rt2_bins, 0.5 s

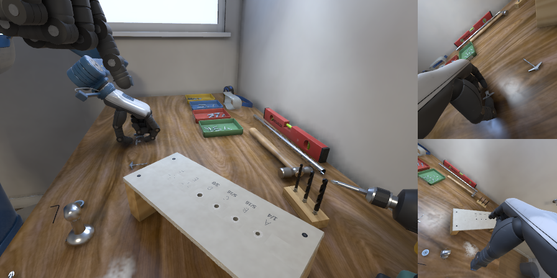R 520 -512 315, 0 0 -100, 100 0 0, 97, tips 21 -16 175, 22 143 178, 9 62 106, -14 57 94, -30 55 85. L 542 -72 1, 0 0 -100, -100 0 0, 19, tips 24 -38 154, 24 -95 156, 9 -62 106, -14 -57 94, -30 -55 85. Camera 640 -797 361, 20 87 -45, 98 -22 1

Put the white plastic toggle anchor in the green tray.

0 128 128 128 128 128 128 73 128 128 128 128 128 128 128 128 128 128 128 128 128 128 128 129 128 126 128 128 128 220 128 128 128 128 128 128 128 128 128 128 128 128 128 128 128
